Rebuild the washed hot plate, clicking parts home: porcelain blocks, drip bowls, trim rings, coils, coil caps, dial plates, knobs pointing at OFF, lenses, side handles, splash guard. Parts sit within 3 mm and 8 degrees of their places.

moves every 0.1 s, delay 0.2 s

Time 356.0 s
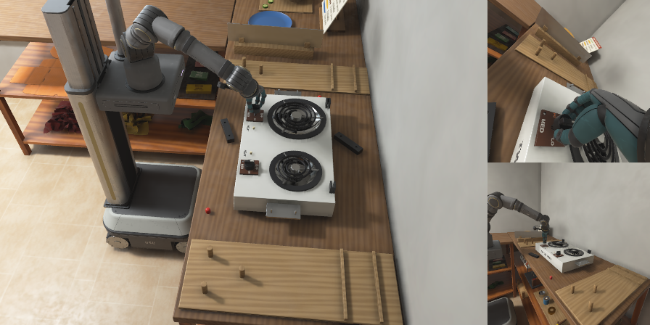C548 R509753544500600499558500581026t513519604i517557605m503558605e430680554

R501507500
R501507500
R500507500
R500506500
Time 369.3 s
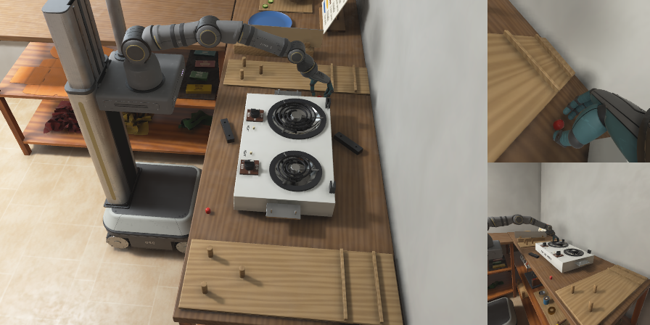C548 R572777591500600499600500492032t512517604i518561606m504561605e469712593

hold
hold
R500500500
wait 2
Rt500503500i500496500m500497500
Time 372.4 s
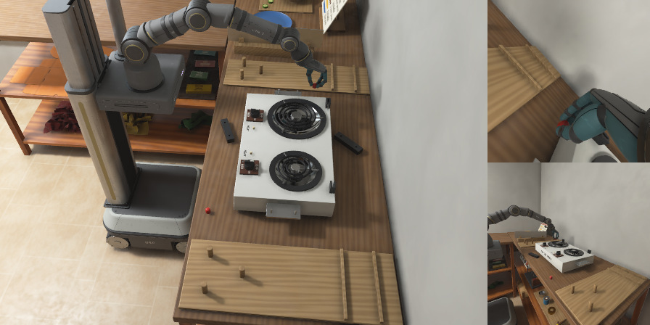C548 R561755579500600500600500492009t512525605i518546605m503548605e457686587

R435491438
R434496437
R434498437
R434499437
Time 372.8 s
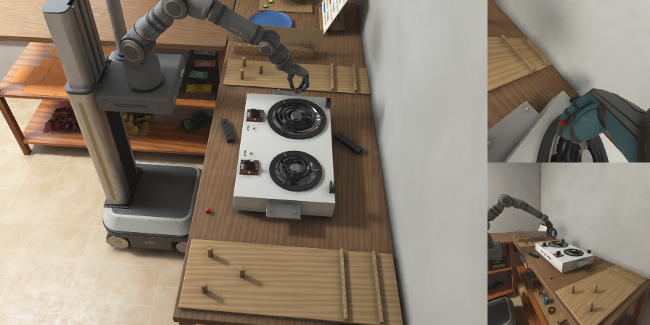C548 R541750561500600500600500492008t512526604i517545605m503548605e442674578

R435500438
R439503441
R447507448t501509498i500494498
R460513461t501507498i500495498
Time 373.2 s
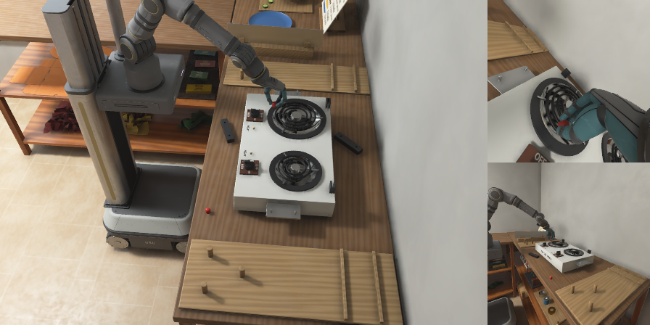C548 R521750541500600500600500492008t512526604i517545605m503548605e430669571

R475516475
R487514487
hold
hold
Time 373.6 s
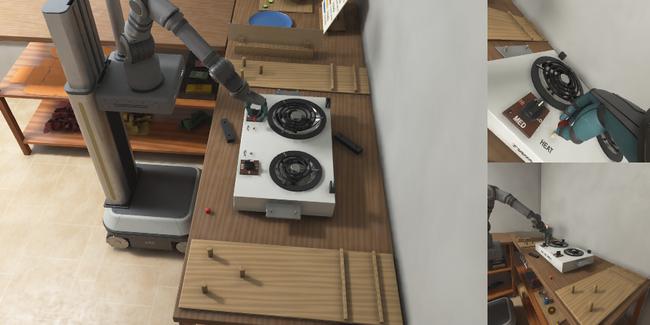C548 R509753530500600500600500492009t512526604i518545605m503548605e425669568

hold
hold
hold
hold
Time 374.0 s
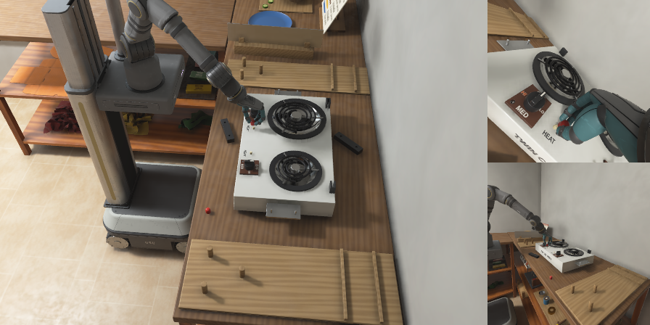C548 R508755529500600500600500492009t512525604i518545605m503548605e425669566

hold
hold
R501500501
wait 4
R501501500
R501503500
R502506500
R502507500
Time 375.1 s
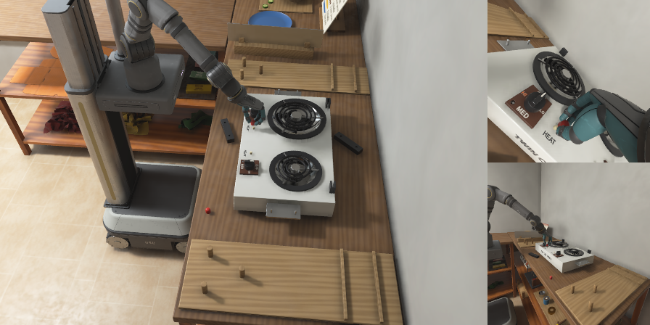C548 R508755529500600500600500492009t512525604i518545605m503548605e425670566

R502507500
R501507500
R501507500
R500508500
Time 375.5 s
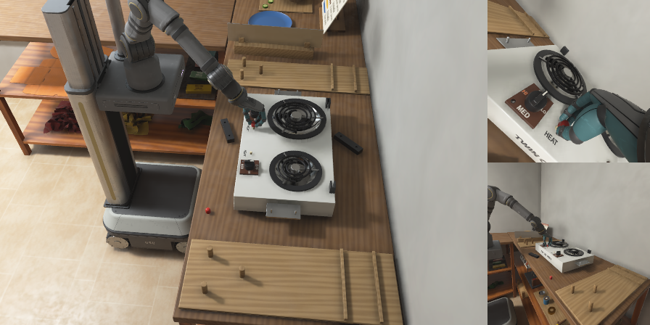C548 R508757529500600500600500492009t512525604i518545605m503548605e426670565

R500507500
R500506499
R501504499
hold
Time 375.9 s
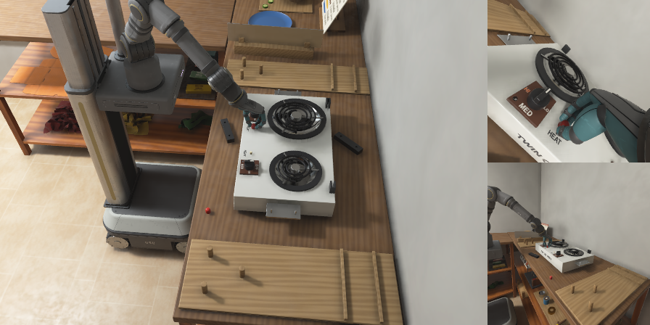C548 R508760529500600500600500492009t512526604i518545605m503548605e426671564

R500501500
R500501500
hold
hold
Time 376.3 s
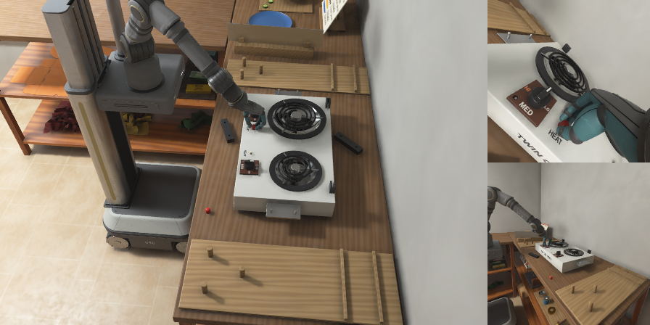C548 R508760529500600500600500492009t512526604i518545605m503548605e427671564

hold
Rt501506499m501498500
Rt500502500i500498500m500499500
Rt500499500i500501500m500501500
Rt500499500i500501500
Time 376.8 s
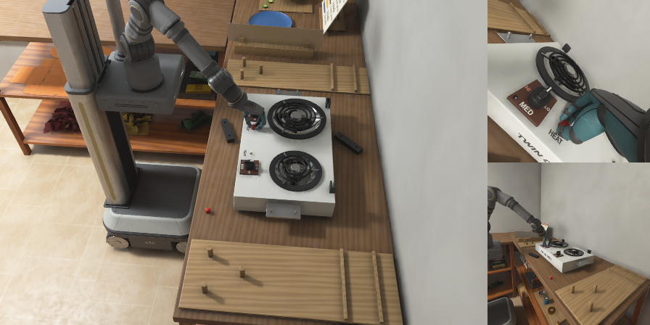C548 R508760529500600500600500492009t512525605i518545605m503548606e427671564

Rt500498500i500502500m500502500
Rt500498500i500503500m500503500
Rt500495500i500507500m500507500
Rt501495500i500511500m500508500
Rt501498500i500509500
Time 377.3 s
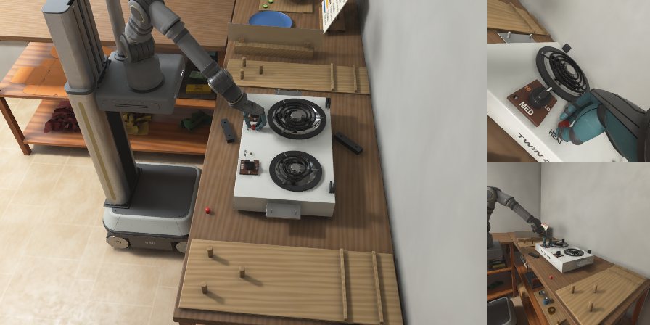C548 R508761529500600500600500492014t512523605i518548605m503551605e427671564

hold
R500499500
R500494500t500501500
R500489500
